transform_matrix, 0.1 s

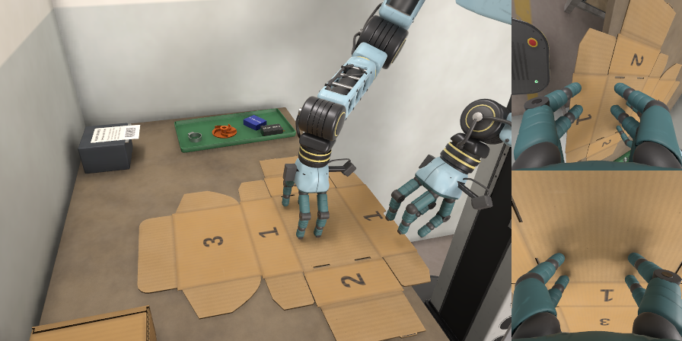R 430 -24 19, 12 0 -99, 1 100 0, 87, tips 19 -52 131, 19 51 131, -19 51 131, -19 -51 131. L 261 91 60, 47 1 -88, 87 18 46, 44, tips 19 31 130, 19 -29 130, -19 -29 130, -19 29 131. Base. Camera 666 579 554, -19 -81 -55, -97 23 -1
right matrix: -0.993 0.010 0.120 0.430 0.009 1.000 -0.004 -0.024 -0.120 -0.003 -0.993 0.019; gripper: 0.087; thumb: 0.019 -0.052 0.131; index: 0.019 0.051 0.131; middle: -0.019 0.051 0.131; ring: -0.019 -0.051 0.131
left matrix: -0.161 0.867 0.471 0.261 0.984 0.178 0.008 0.091 -0.077 0.465 -0.882 0.060; gripper: 0.044; thumb: 0.019 0.031 0.130; index: 0.019 -0.029 0.130; middle: -0.019 -0.029 0.130; ring: -0.019 0.029 0.131
base: 0.000 0.000 0.000

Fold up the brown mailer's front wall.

right matrix: -0.992 0.008 0.125 0.429 0.008 1.000 0.000 -0.024 -0.125 0.001 -0.992 0.014; thumb: 0.019 -0.051 0.132; index: 0.019 0.052 0.131
left matrix: -0.001 0.856 0.518 0.236 1.000 0.003 -0.004 0.086 -0.005 0.518 -0.856 0.031; gripper: 0.049; thumb: 0.019 0.033 0.131; index: 0.019 -0.032 0.131; middle: -0.019 -0.032 0.131; ring: -0.019 0.032 0.132
